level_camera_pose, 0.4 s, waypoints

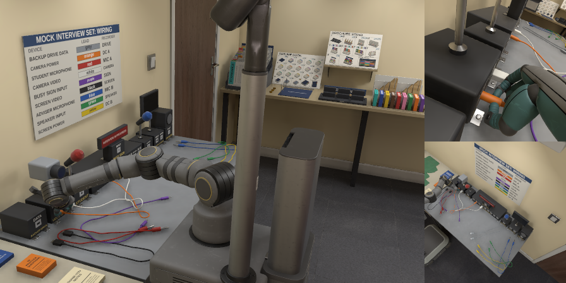R -505 775 1240, -39 90 19, 42 0 91, 1, tips 12 30 89, 15 48 91, 6 38 53. Base. Camera 806, 1 36 93, 100 -4 0
R374694560461590519542500591001t500500500i500500500m500500500 B500500500

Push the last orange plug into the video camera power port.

R374694560460590518542500591000t506515492i504485490m500500499
